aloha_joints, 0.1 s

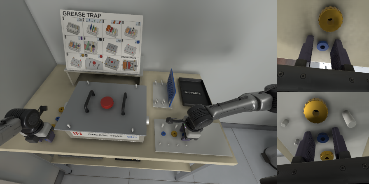R joints 64 31 -102 120 57 -81 16, 341 -82 19, 0 0 -100, 98 -20 0, 36. L joints 52 76 -81 85 83 -61 -2, 423 572 13, 0 0 -100, -20 -98 0, 36. Torso joints 378. Base. Camera 129 223 615, 65 -15 -75, -17 -98 6
[0.911, 1.326, -1.421, 1.479, 1.453, -1.070, -0.036, 0.38, 1.110, 0.542, -1.776, 2.101, 0.996, -1.412, 0.283, 0.38, 0.378, 0.000, 0.000, 0.000]

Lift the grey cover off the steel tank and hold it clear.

[0.932, 1.352, -1.404, 1.513, 1.456, -1.109, -0.030, 0.30, 1.116, 0.543, -1.770, 2.110, 1.004, -1.419, 0.286, 0.38, 0.378, 0.000, 0.000, 0.000]
